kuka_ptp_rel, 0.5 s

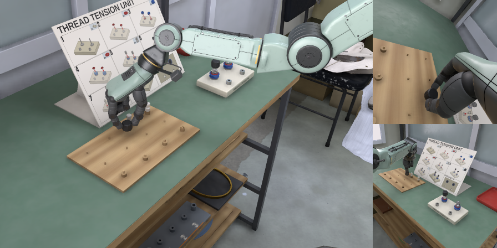R joints -27 38 55 21 -62 -36, 681 402 47, 0 0 -100, 52 86 0, 13, tips 20 33 148, 21 76 150, 8 54 76, -13 51 68. Torso joints 761. Camera 4 1029 721, 48 -64 -59, -77 -63 6

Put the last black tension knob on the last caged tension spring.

PTP_REL {A1 5.87, A2 -4.97, A3 19.60, A4 0.32, A5 -14.90, A6 1.52}
GRIP(0.0)
SET_thumb({thumb_x 0.4, thumb_y 1.0, thumb_z 0.2})
SET_ring({ring_x 0.0, ring_y 1.0, ring_z -0.9})
